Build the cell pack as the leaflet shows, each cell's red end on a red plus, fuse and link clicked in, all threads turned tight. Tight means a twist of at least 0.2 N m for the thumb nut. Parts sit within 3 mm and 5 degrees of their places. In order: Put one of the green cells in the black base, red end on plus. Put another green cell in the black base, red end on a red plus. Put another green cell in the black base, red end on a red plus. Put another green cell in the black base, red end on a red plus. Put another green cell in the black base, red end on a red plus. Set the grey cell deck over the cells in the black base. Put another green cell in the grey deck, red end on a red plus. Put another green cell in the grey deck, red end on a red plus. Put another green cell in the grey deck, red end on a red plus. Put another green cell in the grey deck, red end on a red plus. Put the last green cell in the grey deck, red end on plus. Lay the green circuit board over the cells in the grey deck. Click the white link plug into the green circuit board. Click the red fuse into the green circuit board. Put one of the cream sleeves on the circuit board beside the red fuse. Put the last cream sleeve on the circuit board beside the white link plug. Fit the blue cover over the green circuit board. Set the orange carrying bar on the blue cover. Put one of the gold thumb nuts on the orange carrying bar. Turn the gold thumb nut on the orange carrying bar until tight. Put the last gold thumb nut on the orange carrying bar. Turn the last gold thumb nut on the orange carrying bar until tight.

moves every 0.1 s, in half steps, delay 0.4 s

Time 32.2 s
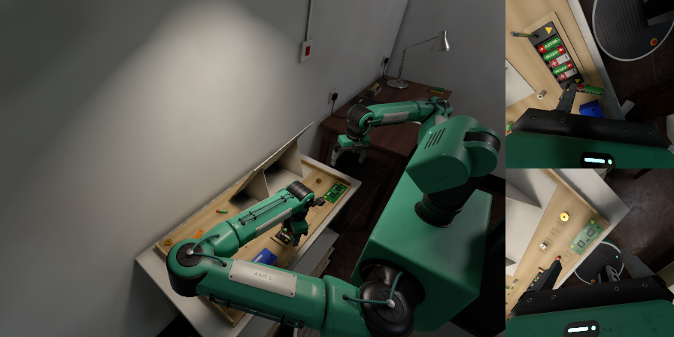C542 R602683457500600500599500515110e689640486 L541709385500600500529500404048e471645325

L495510525
L498502507501496502500
hold
hold
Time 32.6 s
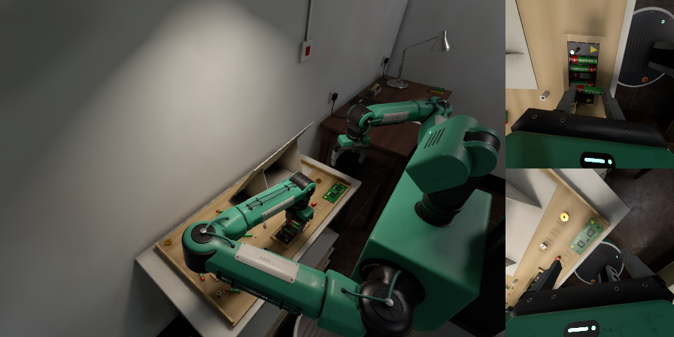C542 R602683457500600500599500515110e689640486 L543714400500600500569500428048e475648338

L500508497
L500520497
L499524496
L499522496500498500500
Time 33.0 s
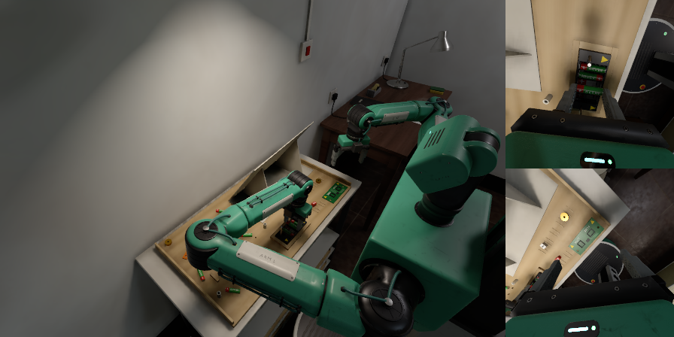C542 R602683457500600500599500515110e689640486 L543715403500600500574500433048e476650340

L500514497
hold
hold
hold
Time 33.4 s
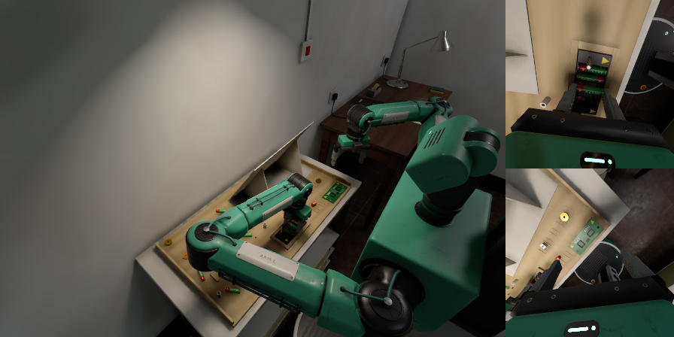C542 R602683457500600500599500515110e689640486 L543719403500600500574500433048e476652340

L500498497500500500510
L500498497500500500509
hold
hold
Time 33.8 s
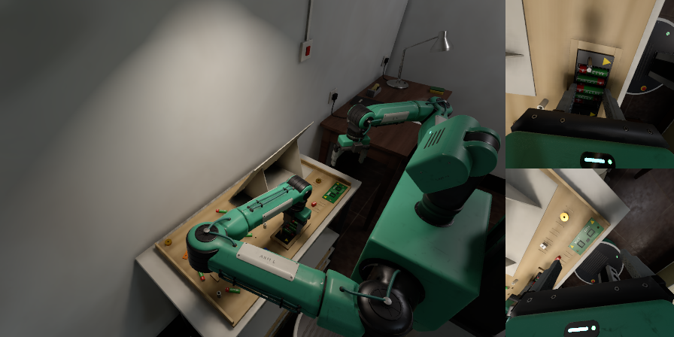C542 R602683457500600500599500515110e689640486 L543721403500600500575500434048e476653340

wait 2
L499476498502498499507
L496450498502492499500
L483426498500478500500e496452485
L469416497500462500500
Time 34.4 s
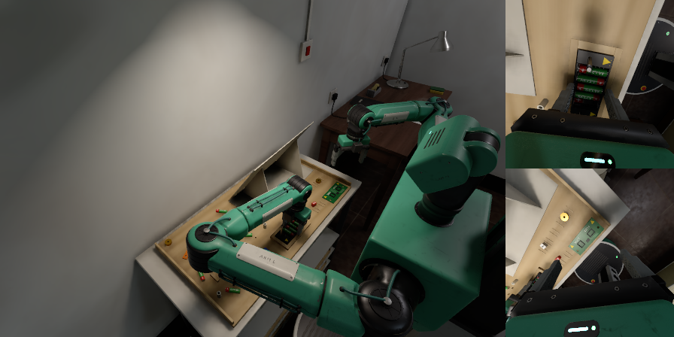C542 R602683457500600500599500515110e689640486 L543721403500600500575500434057e476653340

L446426498500452500500
L425452497500448500500
L404480497500438500500
L387500495500428500500
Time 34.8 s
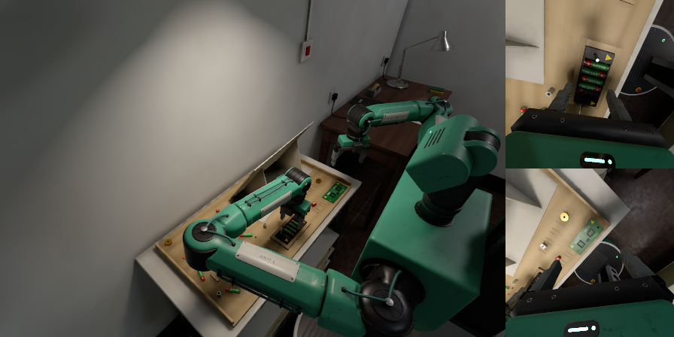C542 R602683457500600500599500515110e689640486 L540709403500600500582500442064e475648338

L380516491500424500500e482510434
L379524489501424502500e486508439
L379530499501428502500
L384534514501436502500
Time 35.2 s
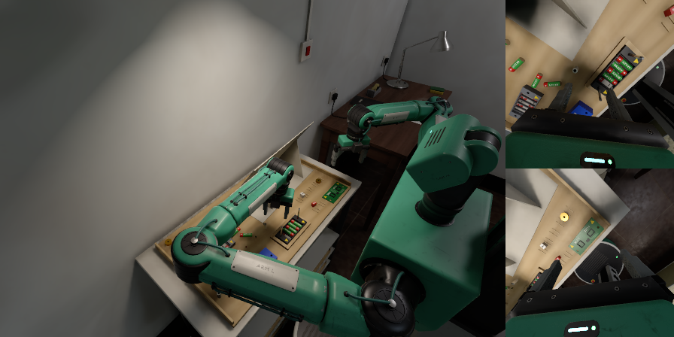C542 R602683457500600500599500515110e689640486 L523701403500600500598500482064e472642328

L393536534500454500500
L406534550500472500500
L433532545501488502500e506516539
L457530530
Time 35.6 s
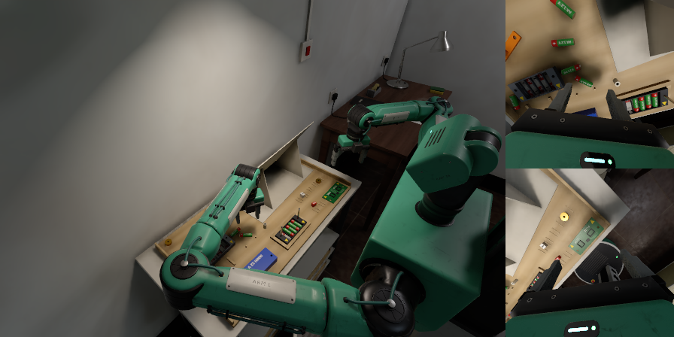C542 R602683457500600500599500515110e690640486 L500706403500600500595500530064e469644315

L483516514
L497506503
hold
hold
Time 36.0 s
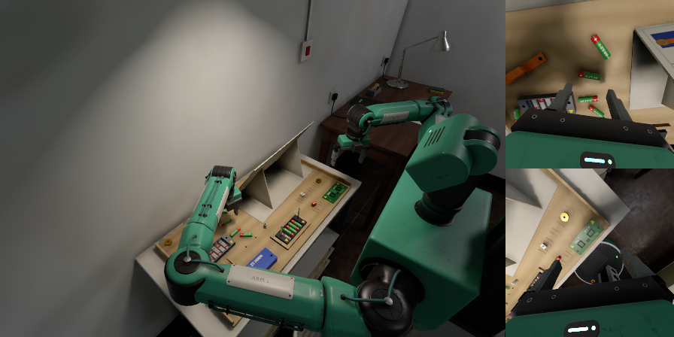C542 R601683458500600500599500515110e690640486 L479715412501600500585500553064e469649319

L502498499
hold
L503498500
hold
hold
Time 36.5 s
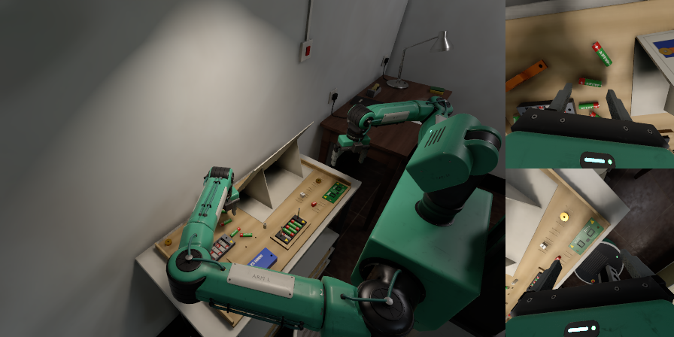C542 R602683457500600500599500515110e690640486 L477716413500600500585500553064e470650321

L500498497
hold
L500500497
L499512498
L497526500500498500500
L497534500
L499532498
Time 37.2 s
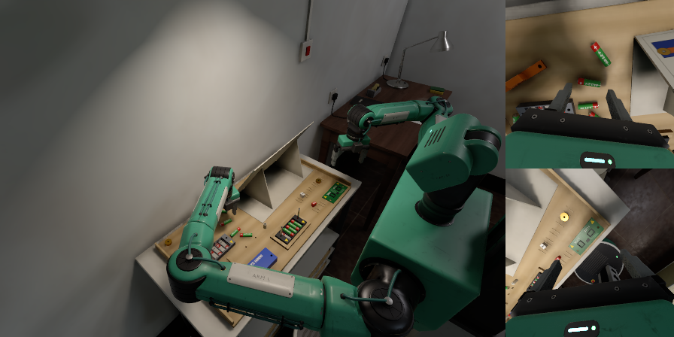C542 R602683457500600500599500515110e690640486 L478716414500600500585500553064e470650321

L500518497
L502504499
hold
hold
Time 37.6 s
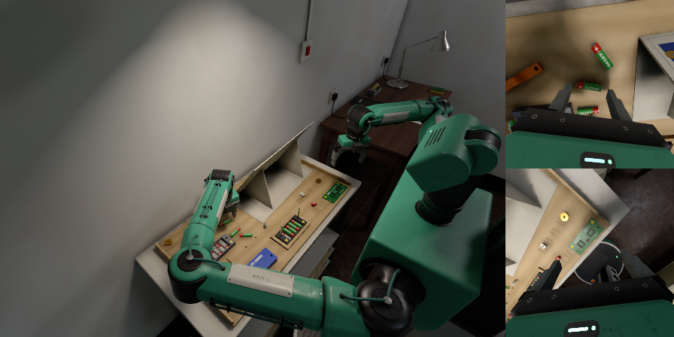C542 R602683457500600500599500515110e690640486 L477720414500600500585500553064e470653322

hold
hold
L499498496
hold
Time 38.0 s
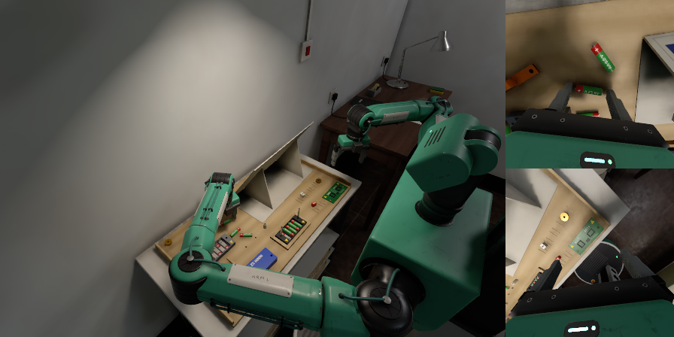C542 R602683457500600500599500515110e690640486 L477724414500600500585500553064e470654322

hold
hold
L499498498500500500480
hold
L500498497
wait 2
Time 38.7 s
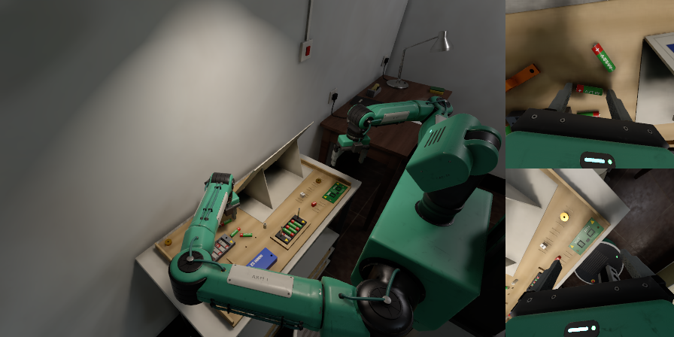C542 R602683457500600500599500515110e690640486 L477724414500600500585500553064e470654322

L500498497500500500495
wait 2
L502472499
L505444496
L512408490e499450490
L522388482500504500500
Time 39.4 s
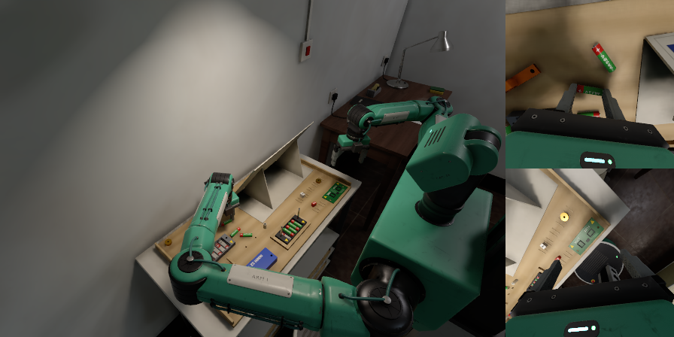C542 R602683457500600500599500515110e690640486 L477724414500600500585500553048e470654322

L538392474500518500500
L556416461500536500500
L575456446499552498500
L590488436499564498500e496490467
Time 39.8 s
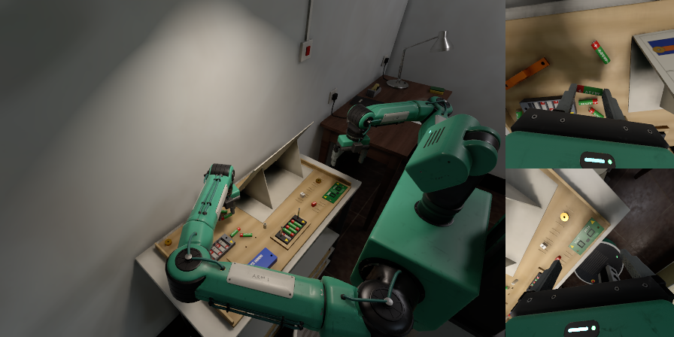C542 R602683457500600500599500515110e690640486 L478713413500600500585500553048e470648321

L604510437499576498500
L616518445500584500500
L623518470499584498500
L628510495499582498500
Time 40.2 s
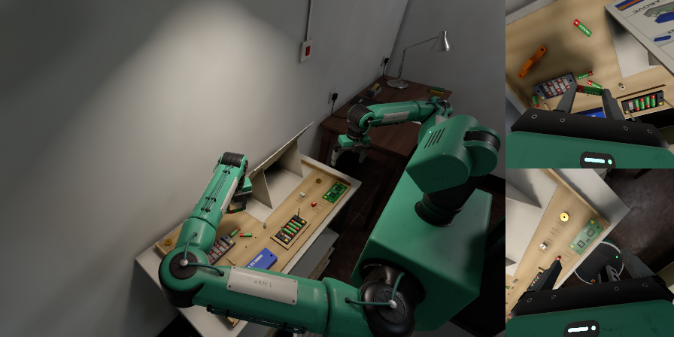C542 R602683457500600500599500515110e690640486 L492695404500600500596500526048e469640315

L623500520499572498500e519496588
L612494534500560500500e525492599
L580498524500540500500e520494571
L547514500500520500500
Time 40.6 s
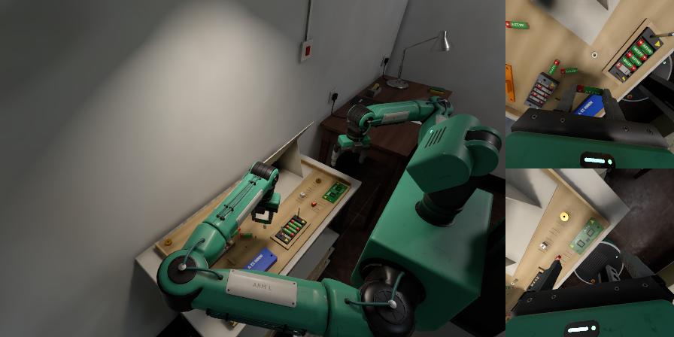C542 R602683457500600500599500515110e690640486 L516698395500600500595500467048e469641313

L515546480
L498572476502502499500
L493576482
L495564491
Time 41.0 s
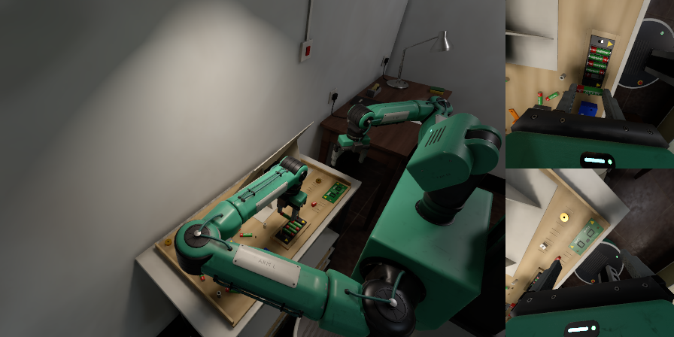C542 R602683458500600500599500515110e689640486 L536698400499600500576500434048e473640331

L500534497
hold
L500498497
hold
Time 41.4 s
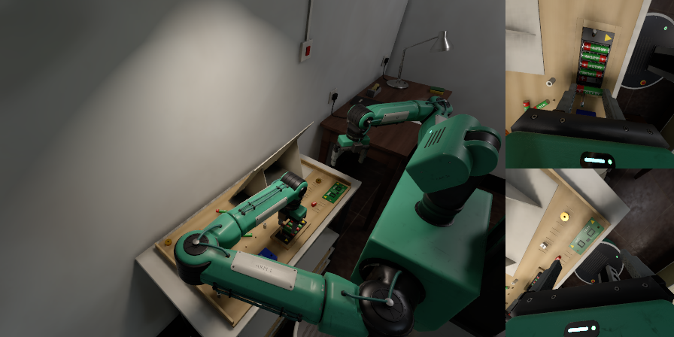C542 R601683457500600500599500515110e689640486 L536712397500600500574500433048e472648330

L500500497
L502510499
L502520499
L502524499500498500500
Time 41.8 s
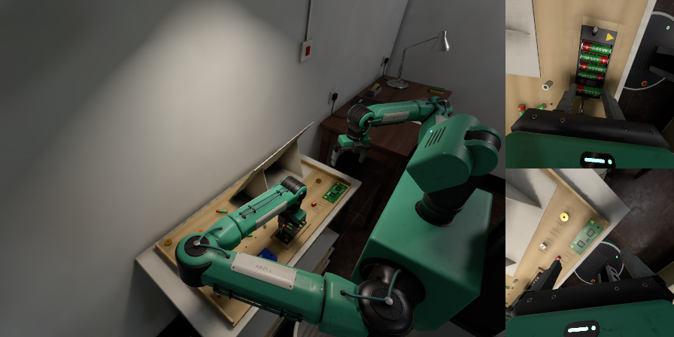C542 R602683457500600500599500515110e690640486 L536715396500600500574500433048e472650330

L500522497
L500514497
hold
hold
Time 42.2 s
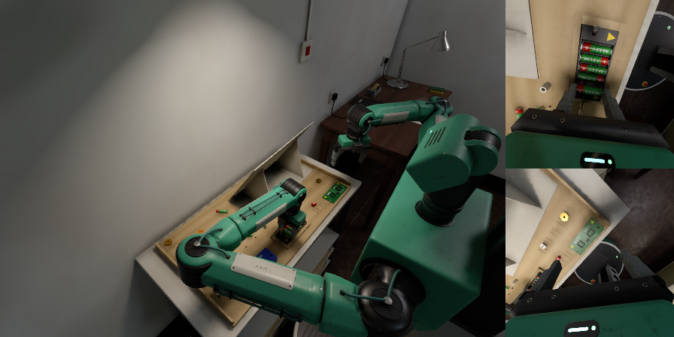C542 R602683457500600500599500515110e690640486 L537718397500600500574500433048e472652330

hold
L500498497500500500510
L500498497500500500509
hold
hold
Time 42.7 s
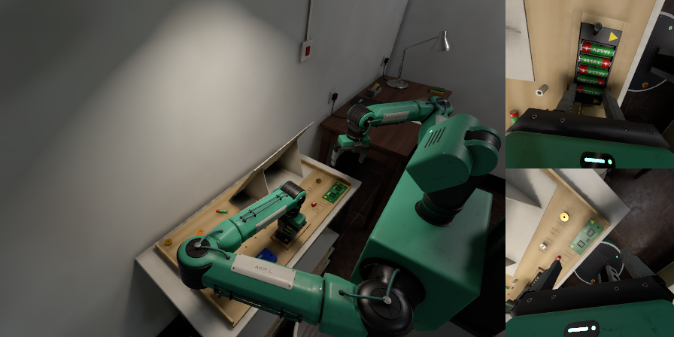C542 R602683457500600500599500515110e689640486 L537721397500600500575500434048e472654331

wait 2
L486488493500500500514
L469478484
L439478473
L415486464e480488413
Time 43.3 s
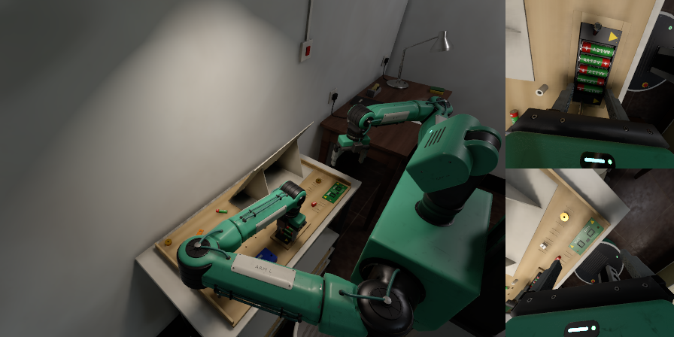C542 R602683457500600500599500515110e690640486 L537721397500600500575500434057e472654331

L396490462e482486403
L388490466e487490407
L385488471e493492417
L385490474e498494429
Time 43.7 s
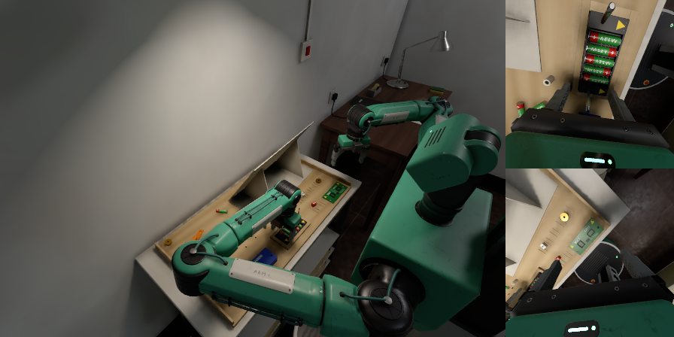C542 R602683457500600500599500515110e689640486 L530718394500600500575500434071e470652324

L382490474
L383490472
L386496470
L398502471
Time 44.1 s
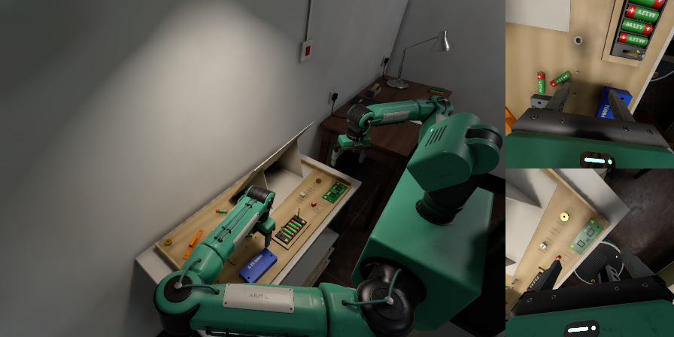C542 R602683457500600500599500515110e690639486 L507716387500600500575500434071e467650304

L421508477
L449510485
L475506492e500500497
Le500494503
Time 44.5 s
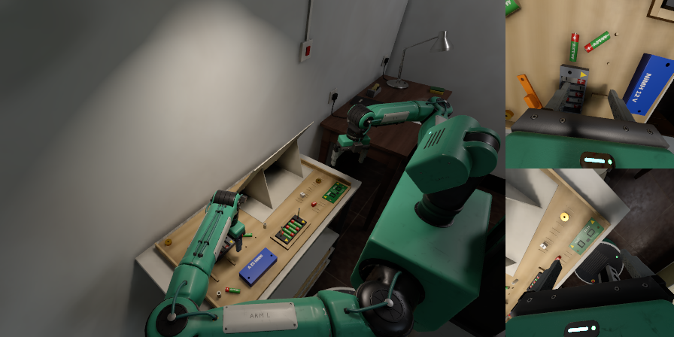C542 R602683457500600500599500515110e690640486 L482714382501600500575500434071e468650290

hold
L502500499
hold
hold
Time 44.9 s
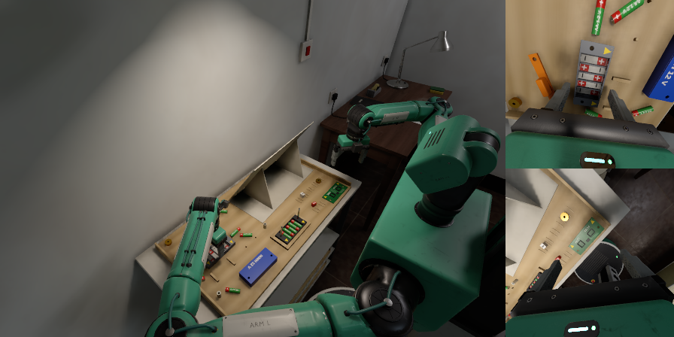C542 R601683457500600500599500515110e690640486 L469716378500600500575500434071e468651286

hold
L503498500
hold
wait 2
L500514497
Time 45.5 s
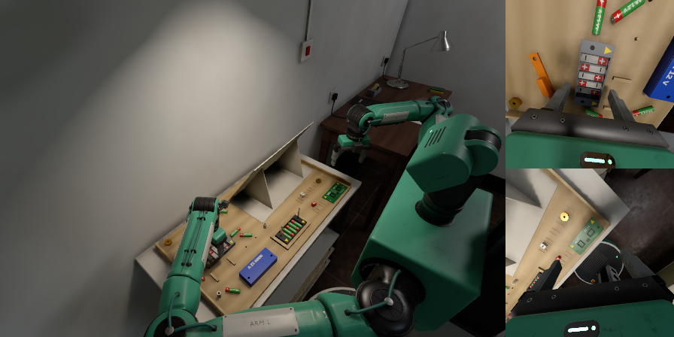C542 R602683457500600500599500515110e690640486 L469716378500600500575500434071e468650286

L500530497
L502538499
L502534499
L502520499
hold
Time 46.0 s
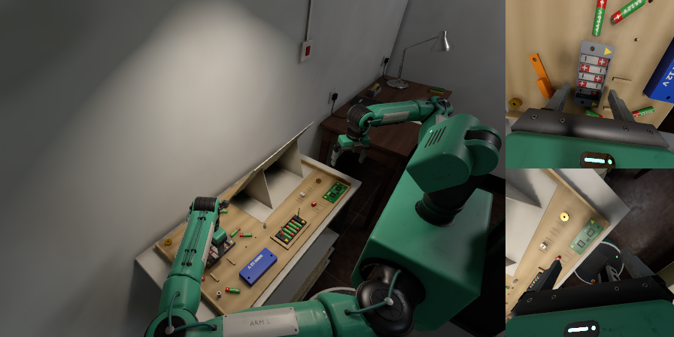C542 R602683457500600500599500515110e690640486 L469717379500600500575500434071e468651286

hold
L500498497
hold
hold
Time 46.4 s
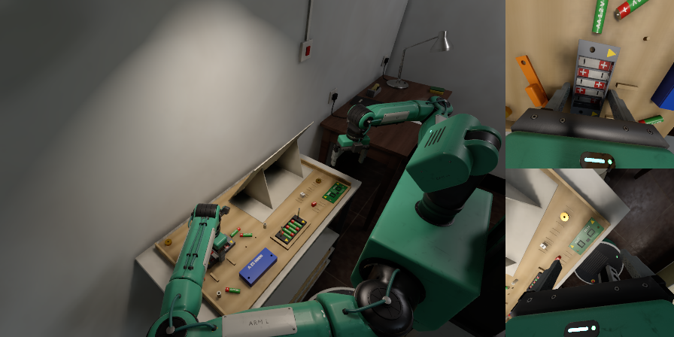C542 R601683457500600500599500515110e690640486 L469724379500600500575500434071e468654287

L502498499500502500481
hold
L502498499500500500500
hold
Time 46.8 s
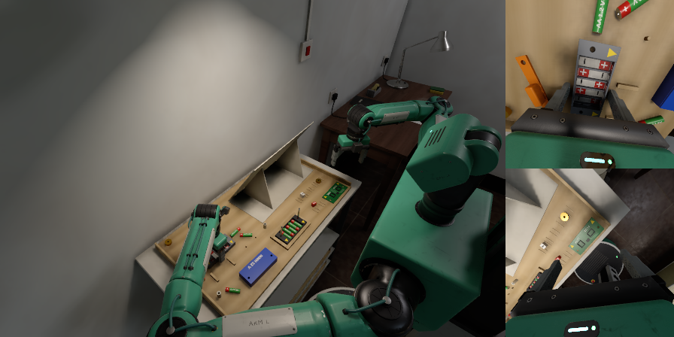C542 R602683457500600500599500515110e690640486 L469725379500600500575500434071e468654287

hold
L500498500500500500493
L500498500500500500504
hold
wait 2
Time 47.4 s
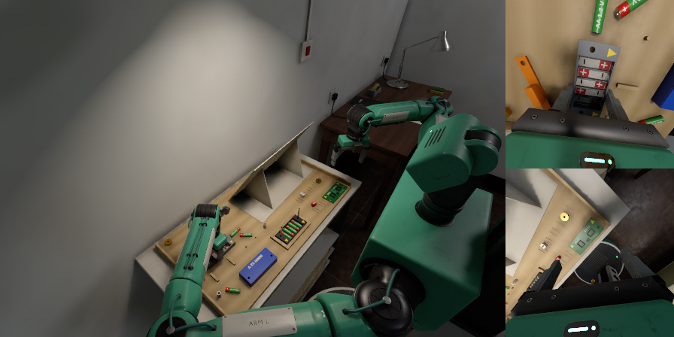C542 R602683457500600500599500515110e690640486 L469725379500600500575500433057e468654287

hold
L503478497
L506454498
Re498500501 L514426501e500466500
L528412505
L547422510
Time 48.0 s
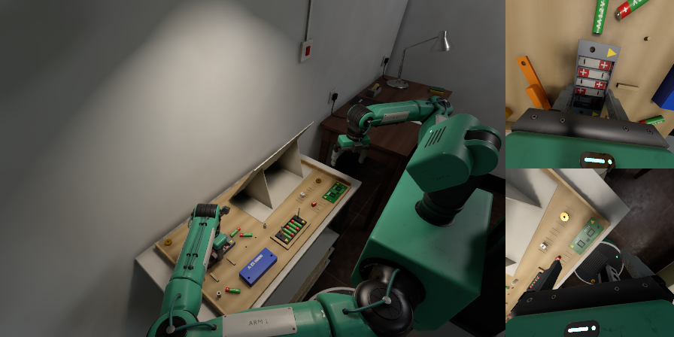C542 R602683457500600500599500515110e690640486 L469724379500600500575500433057e468654287

L567444515
L587470524
L604486531e496490555
L611492546e497490575
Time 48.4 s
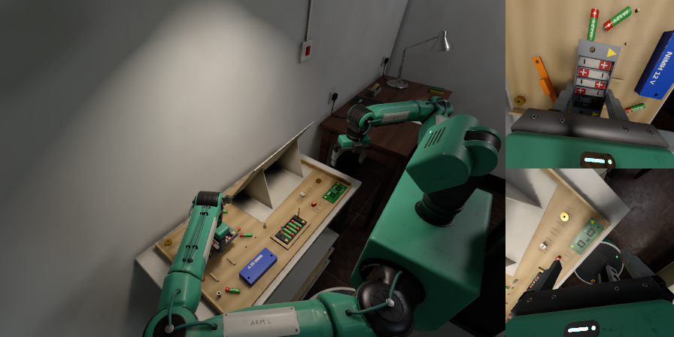C542 R602683457500600500599500515110e690640486 L473709380500600500575500433057e468648287

L609492555e501488588
L607490559e507488599
L607484559e512486602
L609480555e519484604
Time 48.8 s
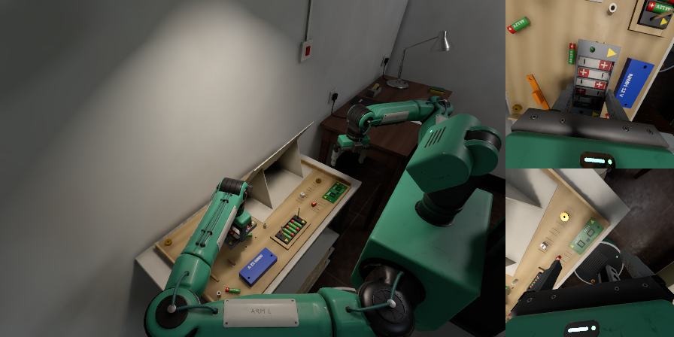C542 R602683457500600500599500515110e690640486 L490703384500600500575500433057e468644294

L611480548e525484602
L604486544e527486592
L590494537
L566508526
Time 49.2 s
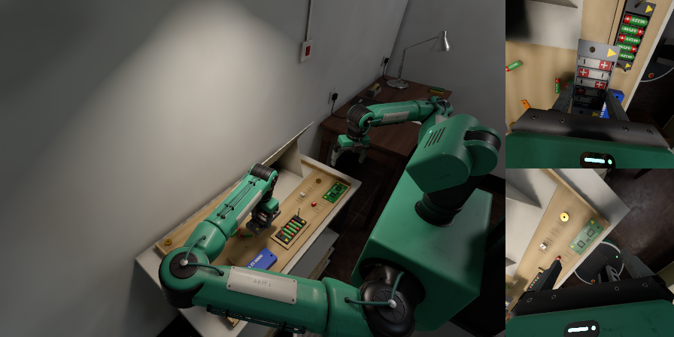C542 R602683457500600500599500515110e690640486 L515701398500600499575500433057e469641315

L539520512
L515516503
hold
hold
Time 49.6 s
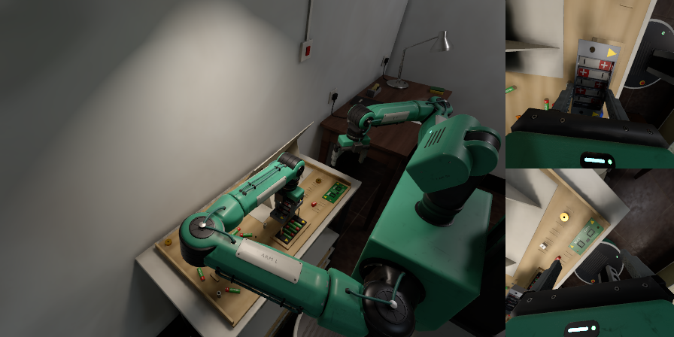C542 R602683457500600500599500515110e689640486 L536699407500600499575500433057e475638335

L500498497
hold
hold
hold
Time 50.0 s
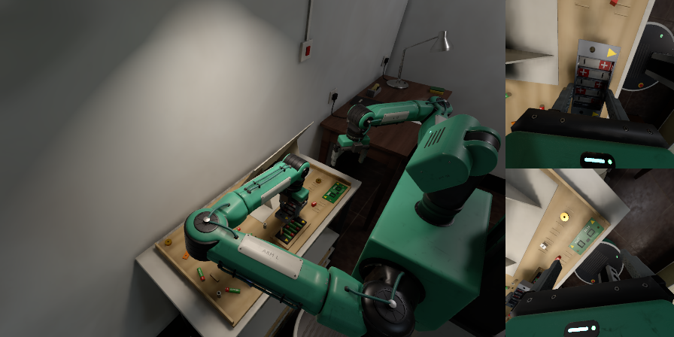C542 R602683457500600500599500515110e689640486 L539702409500600500575499433057e477640340

L499498496
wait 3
L503502482
L504504468
L505504459
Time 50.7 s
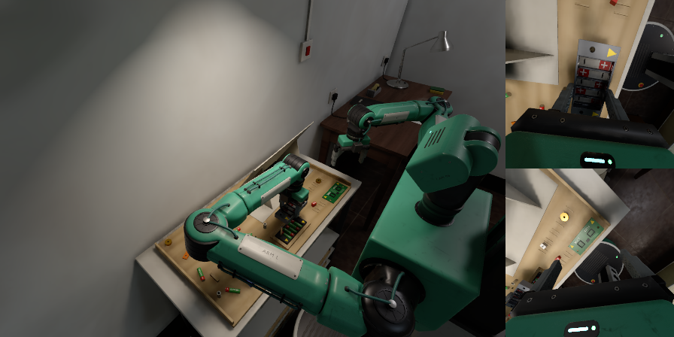C542 R602683457500600500599500515110e689640486 L539702408500600500575500433057e477640340

L506504464
L504504476
L502504490500502500500
L500504497
